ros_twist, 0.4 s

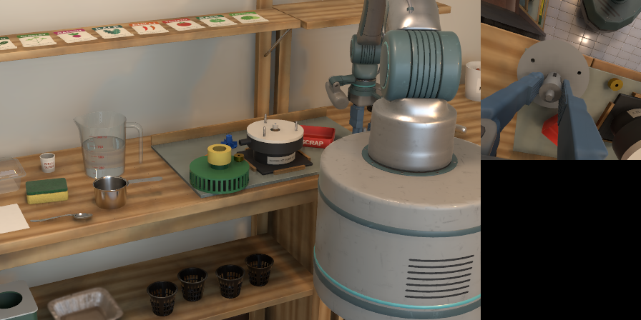R 647 -99 56, 0 1 -100, -30 95 1, 31. Base. Camera -1252 515 867, 90 -14 -41, -15 -99 2

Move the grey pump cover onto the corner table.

twist: {linear: {x: 0.000, y: 0.004, z: -0.006}, angular: {x: 0.00, y: 0.00, z: 0.00}}
gripper: {position: 0.020}
cmd_vel: {linear: {x: 0.000, y: 0.000}, angular: {z: 0.000}}
